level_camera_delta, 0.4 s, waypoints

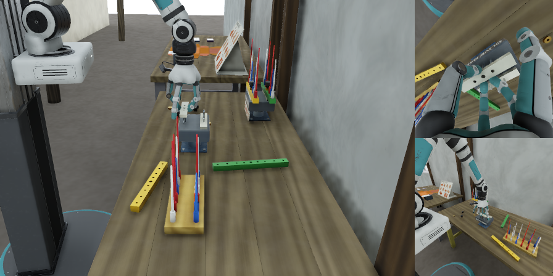R -70 412 1152, 0 100 0, 100 0 0, 24, tips 0 -20 146, 89 -29 145, 12 16 146, -11 16 146, -89 -29 145. Base. Camera 561, 1 42 91, 100 -2 0

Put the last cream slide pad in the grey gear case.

R500503500500500500485t500505498i500500500m498496498r503496498l500500500
